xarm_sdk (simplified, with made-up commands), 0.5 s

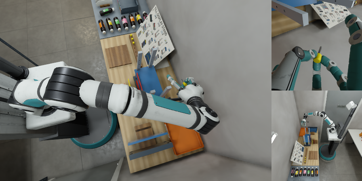R 745 -103 432, 30 69 -66, 75 26 61, 9, tips 0 -12 145, 89 -29 145, 8 12 146, -7 10 145, -90 -29 145. Base. Camera 433 -253 1026, 11 29 -95, 96 -26 3
arm.set_servo_cartesian([745.2, -103.3, 432.0, 137.3, -25.8, 131.0])
arm.set_gripper_position(50)
arm.move_thumb(0.0, -11.9, 145.2)
arm.move_index(89.0, -29.2, 144.8)
arm.move_middle(8.3, 11.6, 145.6)
arm.move_ring(-6.8, 9.5, 145.4)
arm.move_little(-89.9, -29.3, 144.7)
base.move(0.0, 0.0, 0.0)

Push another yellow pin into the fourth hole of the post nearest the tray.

arm.set_servo_cartesian([694.8, -150.9, 327.4, 149.0, -41.6, 112.6])
arm.set_gripper_position(29)
arm.move_thumb(0.0, 12.2, 127.5)
arm.move_index(89.7, -29.1, 144.7)
arm.move_middle(-4.9, -8.2, 129.6)
arm.move_ring(6.1, -8.5, 130.5)
arm.move_little(-89.6, -29.1, 144.9)
base.move(-0.1, 0.1, 0.0)
